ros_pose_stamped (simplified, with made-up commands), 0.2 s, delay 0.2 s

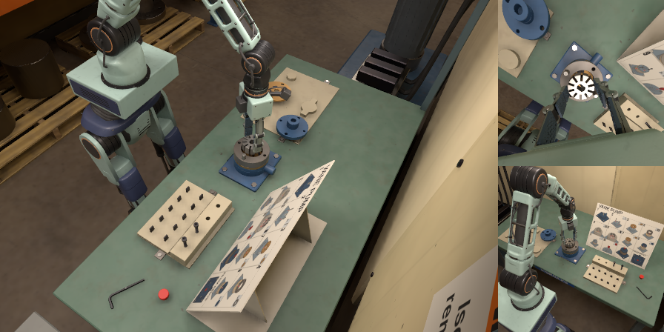R 466 47 125, 0 0 -100, 80 -60 0, 59. Base. Camera 809 -616 924, -29 55 -78, 86 51 4
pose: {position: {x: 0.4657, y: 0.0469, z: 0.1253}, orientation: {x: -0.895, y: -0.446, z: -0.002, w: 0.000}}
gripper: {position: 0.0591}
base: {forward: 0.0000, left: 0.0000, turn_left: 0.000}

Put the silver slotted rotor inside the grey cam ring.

pose: {position: {x: 0.4658, y: 0.0468, z: 0.1207}, orientation: {x: -0.895, y: -0.446, z: -0.003, w: 0.001}}
gripper: {position: 0.0462}
base: {forward: -0.0002, left: 0.0000, turn_left: 0.000}
